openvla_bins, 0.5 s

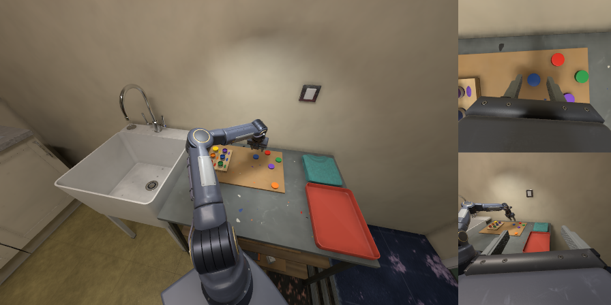R 463 286 106, 1 -60 80, 100 -3 -4, 110. L 173 -24 938, 14 42 90, 94 23 -25, 51. Base. Head 56 43. Camera 1507, 0 -73 -68

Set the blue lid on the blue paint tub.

128 128 128 128 128 128 255 128 160 157 128 128 128 119 128 128 128 128 128
